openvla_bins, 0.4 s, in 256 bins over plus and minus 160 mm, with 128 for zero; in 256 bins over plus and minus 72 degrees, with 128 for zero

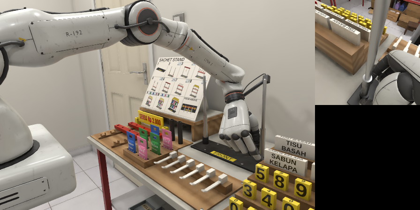R 333 167 734, 51 85 10, -56 42 -71, 10, tips 16 43 176, 29 85 178, 9 64 89, -14 61 79, -31 59 72. Base. Camera 376, -7 -97 -22

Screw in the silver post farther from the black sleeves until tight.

128 128 128 128 128 128 33 129 122 128 126 135 128 128 126 133 128 126 131 128 127 130 128 128 128
